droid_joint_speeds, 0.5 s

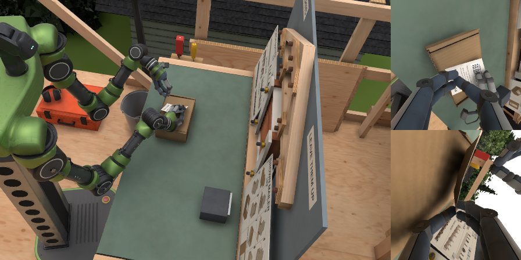R joints -37 18 104 -9 -82 -38, 598 193 127, 56 77 -30, -27 52 81, 0, tips 0 -6 145, 12 7 146, -12 7 146. L joints 28 13 126 62 -95 141, 535 281 156, 34 -33 -88, 64 -61 47, 0, tips 0 4 145, 12 -4 146, -12 -6 146. Torso joints 562. Base. Camera 416 -909 1472, 14 58 -80, 99 -14 6

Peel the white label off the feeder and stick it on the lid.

[0.00, 0.00, 0.00, 0.00, 0.00, 0.00, 1.00, 0.000, -0.002, 0.001, 0.000, 0.000, 0.000, 0.000, 0.000, 0.000, -0.19, -0.16, 0.02, -0.14, 0.19, -0.06, 1.00, 0.000, 0.000, 0.000, 0.000, 0.000, 0.000, 0.000, 0.000, 0.000, 0.000, 0.000, 0.000, 0.000]
